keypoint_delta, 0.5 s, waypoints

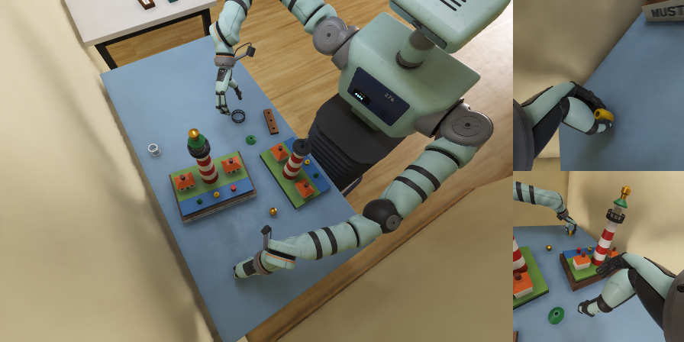R -47 617 499, 37 90 -23, -53 0 -85, 61, tips 13 3 104, 18 76 105, 3 76 105. L 0 793 3, 0 100 0, 90 0 43, 17, tips 13 -23 105, 18 -54 106, 3 -51 106. Base. Camera 819, 4 92 39, 100 -5 0

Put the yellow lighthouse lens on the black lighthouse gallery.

R500500500t499500500i500500500m500500500 L500484500485500493516500508t501491498i499507498m500501499 B500500500
